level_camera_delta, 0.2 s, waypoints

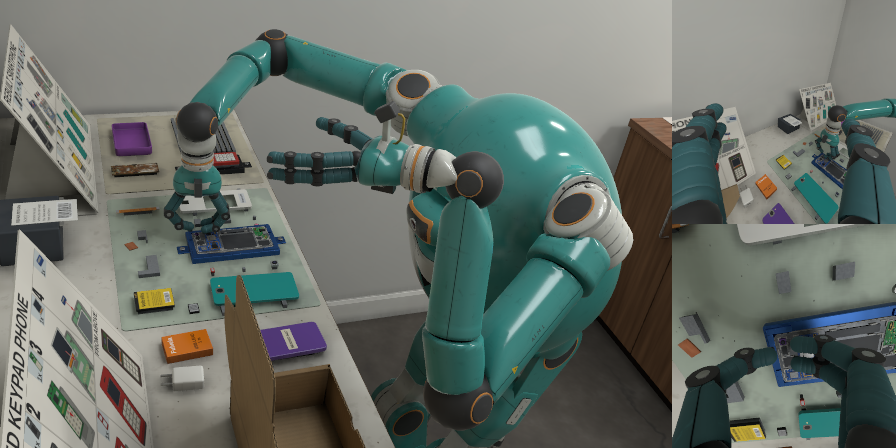R -197 815 1212, 0 100 -1, 98 0 19, 13, tips 0 -16 130, 12 14 130, -12 14 131. L -1 444 886, -92 7 39, 39 -1 92, 126, tips 0 75 145, 12 -74 147, -12 -74 147. Base. Camera 846, 5 54 84, 100 -10 0

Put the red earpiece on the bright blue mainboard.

R501495499500500500499t500500500i500500500m500499500 L500500500 B500500500
